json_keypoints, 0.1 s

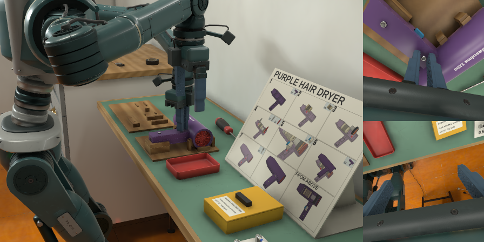R 287 -390 256, 0 0 -100, 0 -100 0, 110. L 386 -74 65, 0 0 -100, 85 53 -1, 13. Base. Camera -47 -1270 543, 32 88 -34, 94 -34 0
{"right": {"points": [287.0, -390.4, 376.3, 287.5, -325.1, 256.5, 287.4, -455.1, 256.2]}, "left": {"points": [386.6, -73.0, 185.4, 399.9, -64.8, 65.3, 372.1, -82.2, 65.5]}, "base": [0.0, 0.0, 0.000]}

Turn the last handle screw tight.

{"right": {"points": [287.0, -390.4, 376.2, 287.5, -325.1, 256.3, 287.5, -455.1, 256.1]}, "left": {"points": [386.7, -73.2, 185.3, 404.2, -62.1, 65.2, 368.1, -85.2, 65.4]}, "base": [-0.1, 0.0, 0.000]}
